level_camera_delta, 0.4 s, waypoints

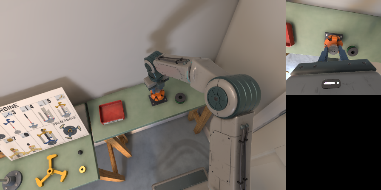R -13 797 444, 0 100 0, 86 0 50, 34. Base. Camera 907, -10 88 46, 99 11 0

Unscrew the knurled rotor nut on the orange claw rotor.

R500497500501394500490 B500500500
